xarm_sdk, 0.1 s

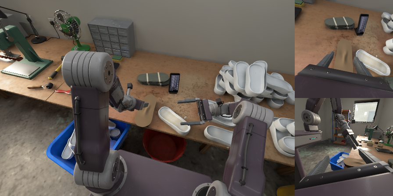R 436 -48 202, -29 95 -12, 91 31 29, 110. L 467 194 166, 64 -13 -76, -17 -99 2, 75. Camera 16 21 795, 61 17 -77, 28 -96 0
right.set_servo_cartesian([436.5, -48.0, 202.0, 113.2, -71.9, 174.7])
right.set_gripper_position(850)
left.set_servo_cartesian([467.5, 193.5, 166.4, 178.2, -40.7, -8.7])
left.set_gripper_position(578)

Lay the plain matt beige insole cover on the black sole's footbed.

right.set_servo_cartesian([436.9, -48.0, 201.8, 113.4, -71.8, 174.4])
left.set_servo_cartesian([443.2, 211.1, 186.3, 179.6, -41.2, -11.5])
